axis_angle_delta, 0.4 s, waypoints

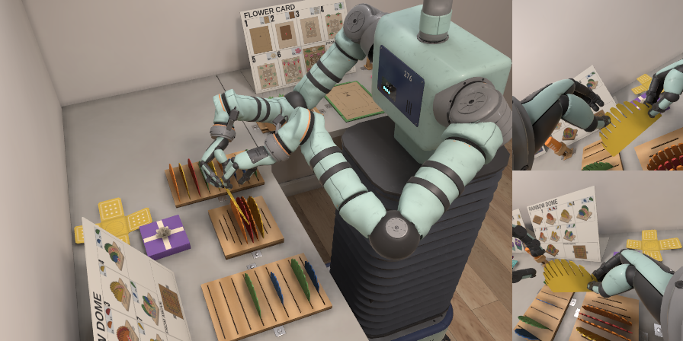R 543 -15 180, -16 83 -54, 96 1 -26, 0, tips 13 33 104, 17 43 106, 3 43 105. L 530 60 245, 35 -18 -92, -93 -16 -32, 19, tips 13 -24 104, 17 -56 105, 3 -56 105. Base. Camera 721 828 972, -22 -72 -66, -94 33 -4

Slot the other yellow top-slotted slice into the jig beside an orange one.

right position: 0.0 0.0 0.0; thumb: 0.0 0.8 -0.2; index: 0.0 -0.6 -0.2; middle: 0.1 -0.3 -0.2
left position: 2.1 0.2 0.3; rotation: -0.12 0.98 -0.18 27.2; thumb: 0.0 0.0 0.0; index: 0.0 0.0 0.0; middle: 0.0 0.1 0.0
base: 0.0 0.0 0.0
